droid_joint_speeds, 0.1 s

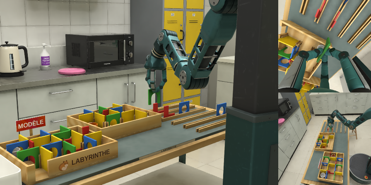R joints 5 30 96 14 -88 163, 583 -19 172, 1 0 -100, -96 -28 -1, 2, tips 0 -13 153, 6 4 151, -6 4 151. Torso joints 716. Base. Camera -803 723 486, 88 -42 -20, -43 -90 0

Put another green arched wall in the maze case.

[-0.33, 0.45, -0.87, -0.19, 0.47, 0.19, 0.99, 0.000, 0.000, 0.000, 0.000, 0.000, 0.000, 0.000, 0.000, 0.000, 0.000, 0.000, 0.000, 0.00]
